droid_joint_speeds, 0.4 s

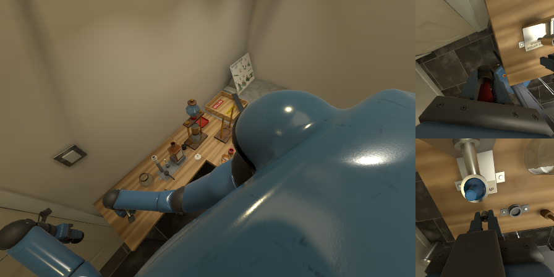R joints -37 27 58 0 -85 32, 487 92 65, 0 0 -100, 9 -100 0, 17. L joints 11 19 90 0 -110 143, 536 308 178, -1 0 -100, -44 -90 0, 33. Torso joints 816. Base. Camera 80 -56 914, 40 -46 -79, -75 -66 0

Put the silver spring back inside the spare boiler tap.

[0.07, 0.18, 0.32, 0.00, -0.50, -0.08, 1.00, 0.00, 0.00, -0.01, 0.00, 0.00, 0.00, 0.79, 0.000, 0.000, 0.000, 0.000]
